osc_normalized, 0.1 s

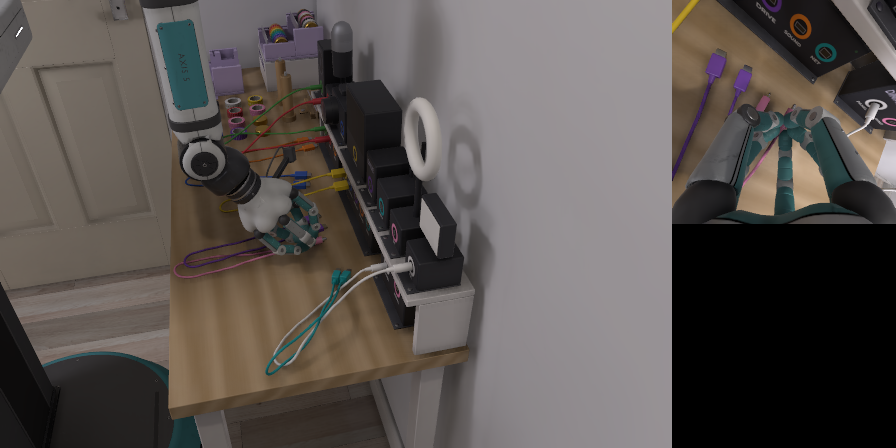R 582 -92 46, 60 2 -80, -21 -96 -19, 10, tips 0 -13 144, 11 -4 144, 7 10 144, -6 12 145, -11 -5 145. Base. Camera 469 -896 682, 16 78 -60, 97 -22 -2

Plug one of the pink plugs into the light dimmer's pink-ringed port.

[0.000, -0.015, 0.050, -0.003, -0.008, -0.062, 1.00, 0.000, 0.000, 0.000, 0.000, 0.000, 0.000, 0.000, 0.000, 0.000, 0.000, 0.000, 0.000, 0.000, 0.000, 0.000, 0.000, 0.000, 0.000]
